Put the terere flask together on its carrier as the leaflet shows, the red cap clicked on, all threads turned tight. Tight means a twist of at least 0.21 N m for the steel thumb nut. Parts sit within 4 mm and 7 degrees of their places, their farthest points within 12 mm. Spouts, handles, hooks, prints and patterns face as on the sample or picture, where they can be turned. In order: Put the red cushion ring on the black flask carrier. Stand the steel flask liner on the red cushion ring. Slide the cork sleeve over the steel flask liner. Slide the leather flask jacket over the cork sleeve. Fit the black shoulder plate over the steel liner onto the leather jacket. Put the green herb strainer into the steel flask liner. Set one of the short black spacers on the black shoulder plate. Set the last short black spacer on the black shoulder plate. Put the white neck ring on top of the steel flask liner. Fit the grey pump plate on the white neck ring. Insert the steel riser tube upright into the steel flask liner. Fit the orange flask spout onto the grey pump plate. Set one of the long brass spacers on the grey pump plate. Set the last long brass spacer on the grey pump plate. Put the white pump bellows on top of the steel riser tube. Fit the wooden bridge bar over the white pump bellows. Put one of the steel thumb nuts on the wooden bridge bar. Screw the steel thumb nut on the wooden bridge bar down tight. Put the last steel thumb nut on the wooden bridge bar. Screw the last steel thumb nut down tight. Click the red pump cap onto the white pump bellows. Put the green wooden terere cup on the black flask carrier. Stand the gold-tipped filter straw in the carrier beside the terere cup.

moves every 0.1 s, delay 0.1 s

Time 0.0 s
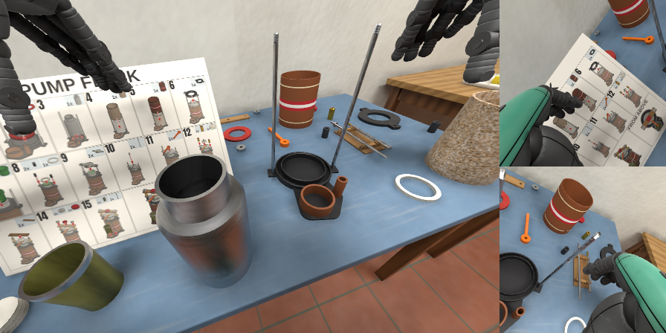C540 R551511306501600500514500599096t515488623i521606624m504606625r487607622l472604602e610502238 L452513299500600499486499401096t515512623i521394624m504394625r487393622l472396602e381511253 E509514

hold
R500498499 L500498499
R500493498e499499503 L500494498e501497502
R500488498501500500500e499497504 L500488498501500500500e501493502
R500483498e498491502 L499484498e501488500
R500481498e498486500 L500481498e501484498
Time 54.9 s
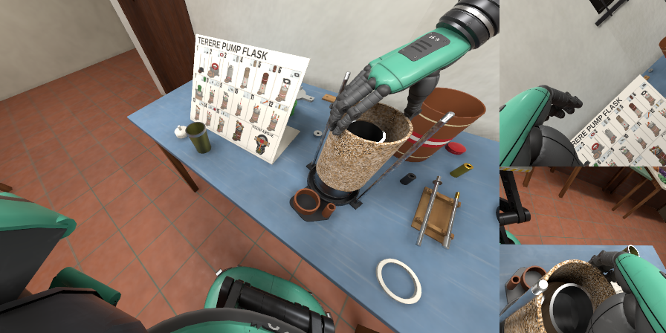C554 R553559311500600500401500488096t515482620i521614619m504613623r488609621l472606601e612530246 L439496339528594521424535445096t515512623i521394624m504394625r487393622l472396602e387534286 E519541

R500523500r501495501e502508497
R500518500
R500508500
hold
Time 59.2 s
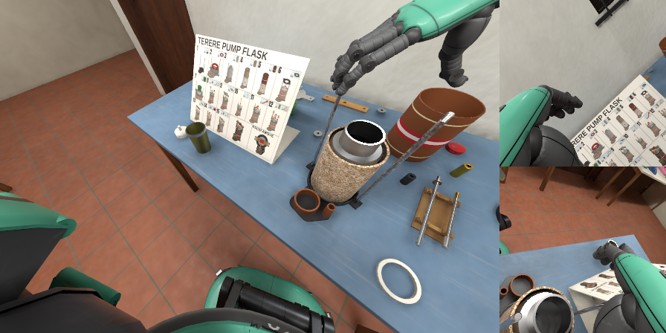C554 R553538311500600500400500506096t515464607i521630607m504630608r487631605l470623586e612523246 L439496339528594521424535445096t515512623i521394624m504394625r487393622l472396602e387534286 E519541

R528454513500521500500e498479496
R542469519500522500500e500487495
R551484524500521500500e501491494
R555495525500519500500
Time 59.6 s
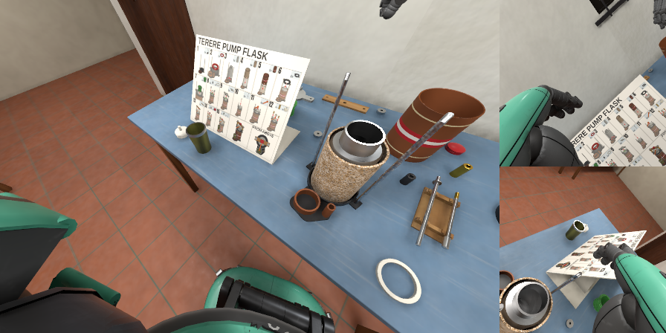C554 R567521318500600500407500537096t515464606i522630607m504630608r487631604l470623585e612515244 L439497339528594521424535445096t515512623i521394624m504394625r487393622l472396602e387534286 E519541

R556500525500518500500
R556502526500517499500
R556502526500517499500
R555502526500518499500
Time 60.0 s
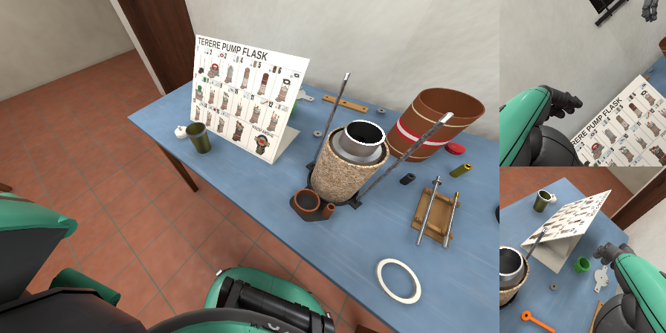C554 R590521328499600499420500560096t515464606i521630607m504630608r487631604l470624585e611513244 L439497339528594521424535445096t515512623i521394624m504394625r487393622l472396602e387534286 E519541

R555504526501518499500
R553508525501519498500
R547523522500521498500
R537539517500523498500e509514495
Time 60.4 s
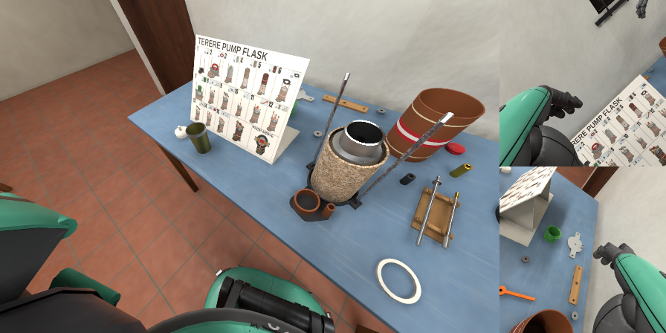C554 R613523339499600500439500580096t515464606i521630607m504630608r487631604l470624585e606511251 L439497339528594521424535445096t515512623i521394624m504394625r487393622l472396602e387534286 E519541

R523553510500522499500e524524478
R510559503501519499500e529528470
R502561500500516499500e523528472
R499555499501513499500e517522476
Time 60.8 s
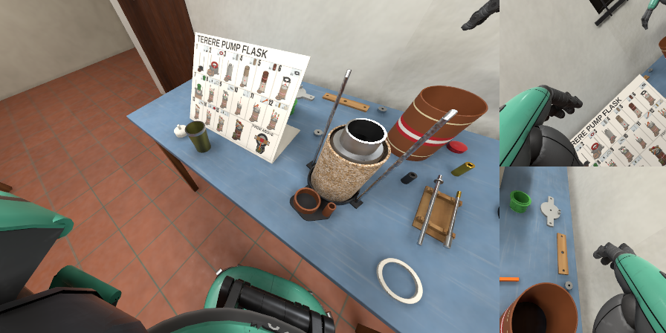C554 R621545342500600499466501594096t515464606i521630607m504630608r487631604l470624585e612518244 L439496339528594521424535445096t515512623i521394624m504394625r487393622l472396602e387534286 E519541

R498544499501508500500
R499532499500504500500
R500515500
hold
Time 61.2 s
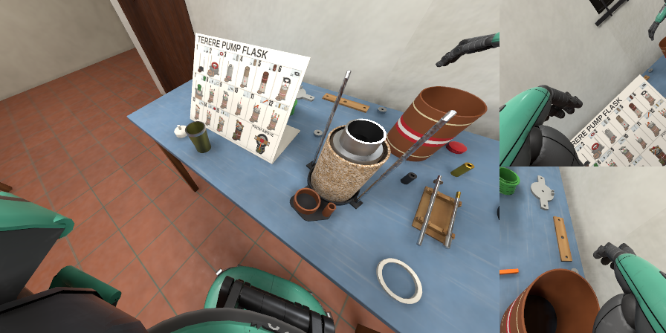C554 R621561341500600499476501597096t515463606i521630607m504630608r487631604l470624585e617526237 L439496339528594521424535445096t515512623i521394624m504394625r487393622l472396602e387533286 E519541

R499499500
hold
hold
hold
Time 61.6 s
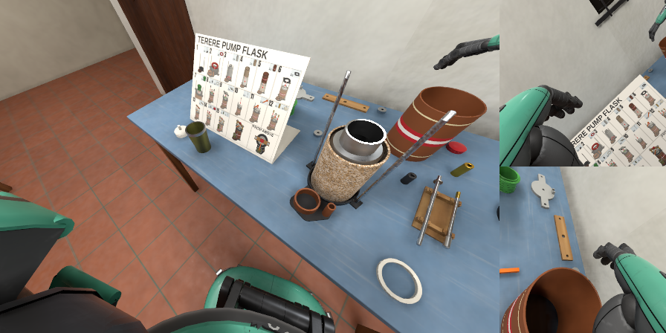C554 R621562342500600499476501597096t515463606i521630607m504630608r487631604l470624585e617526237 L439496339528594521424535445096t515512623i521394624m504394625r487393622l472396602e387533286 E519541

R500509499
R499519499
R499523499
R500521499
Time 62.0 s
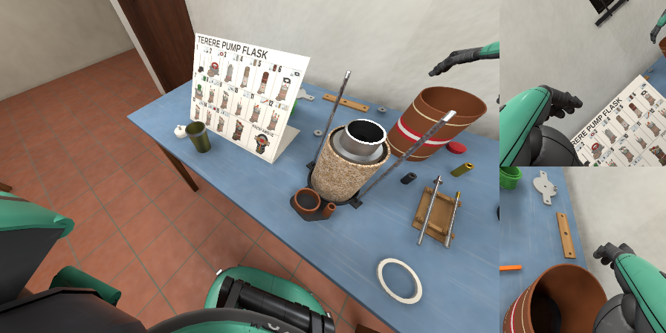C554 R620567341500600499476501597096t515463606i521630607m504630608r487631604l470624585e617528237 L439496339528594521424535445096t515512623i521394624m504394625r487393622l472396602e387534286 E519541

R501519499500501500500
R500516500
R500509500
R500503500
